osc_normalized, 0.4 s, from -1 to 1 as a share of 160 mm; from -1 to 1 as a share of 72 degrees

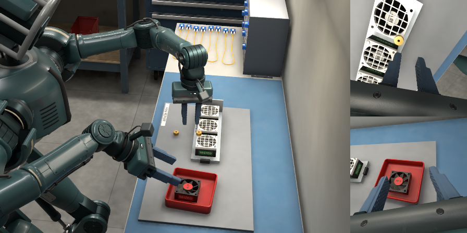R 483 -214 135, 80 20 -57, 24 -97 0, 68. L 508 61 94, 0 0 -100, -98 -19 0, 26. Base. Camera 563 -1094 917, -7 81 -58, 99 10 2

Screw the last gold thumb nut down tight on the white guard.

[0.000, 0.000, 0.000, 0.000, 0.000, 0.000, -0.24, -0.174, 0.128, 0.001, -0.001, 0.003, 0.564, 0.53, 0.000, 0.000, 0.000]
